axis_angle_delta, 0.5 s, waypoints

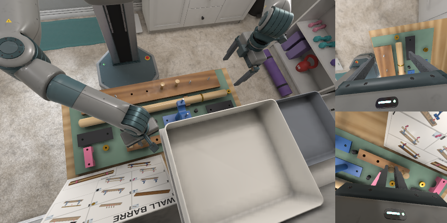R 756 10 79, 14 4 -99, 26 -96 0, 22. L 547 469 192, 0 0 -100, 100 0 0, 128. Base. Camera 838 16 772, -27 18 -95, 25 96 11

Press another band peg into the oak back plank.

right position: -5.8 1.4 5.4; rotation: 0.00 -0.04 -1.00 3.3; gripper: 0.0
left position: 0.0 0.0 0.0
base: 0.0 0.0 0.0
